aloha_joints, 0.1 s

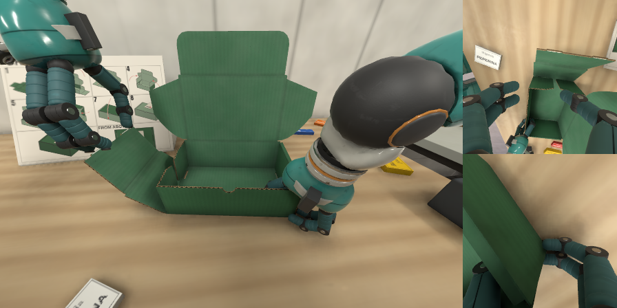R joints 80 51 -94 121 52 -67 -137, 388 -115 6, 25 5 -97, -55 -81 -19, 3, tips 0 -10 128, 12 12 129, -12 7 129. L joints 68 63 -49 115 89 -91 -113, 413 180 169, -1 -15 -99, 100 5 -1, 62, tips 0 40 139, 12 -39 140, -12 -39 140. Torso joints 476. Base. Head 0 33. Camera 197 0 270, 84 0 -54, 0 -100 0
[1.192, 1.102, -0.858, 2.009, 1.554, -1.594, -1.965, 0.49, 0.000, 0.040, 0.139, 0.012, -0.039, 0.140, -0.012, -0.039, 0.140, 1.388, 0.887, -1.640, 2.104, 0.904, -1.167, -2.397, 0.02, 0.000, -0.010, 0.128, 0.012, 0.012, 0.129, -0.012, 0.007, 0.129, 0.476, 0.000, 0.000, 0.000, 0.000, 0.577]

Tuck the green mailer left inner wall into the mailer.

[1.115, 1.246, -0.847, 2.070, 1.577, -1.542, -2.110, 0.49, 0.000, 0.039, 0.139, 0.012, -0.039, 0.140, -0.012, -0.039, 0.140, 1.382, 0.885, -1.644, 2.102, 0.895, -1.167, -2.391, 0.00, 0.000, 0.003, 0.118, 0.012, -0.003, 0.121, -0.012, 0.006, 0.131, 0.475, 0.000, 0.000, 0.000, 0.000, 0.576]
